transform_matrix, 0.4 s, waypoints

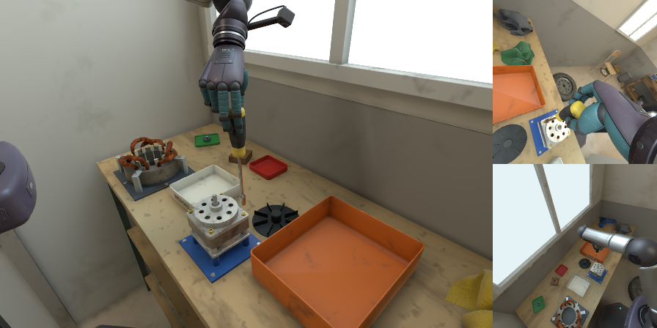R 506 -248 1157, 1 0 -100, -76 -65 -1, 24, tips 16 26 124, 25 66 126, 6 64 125, -10 43 56, -22 42 51. Base. Camera 221 -652 1360, 51 69 -51, 78 -62 -5
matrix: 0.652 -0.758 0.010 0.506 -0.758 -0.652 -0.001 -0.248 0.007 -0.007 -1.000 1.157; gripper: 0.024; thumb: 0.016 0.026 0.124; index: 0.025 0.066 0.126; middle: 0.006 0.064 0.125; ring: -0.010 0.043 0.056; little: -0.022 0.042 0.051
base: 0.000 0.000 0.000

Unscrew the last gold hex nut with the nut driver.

matrix: 0.393 -0.919 0.011 0.507 -0.919 -0.393 0.002 -0.247 0.002 -0.011 -1.000 1.142; gripper: 0.009; thumb: 0.018 0.044 0.119; index: 0.023 0.056 0.123; middle: 0.006 0.057 0.123; ring: -0.011 0.044 0.055
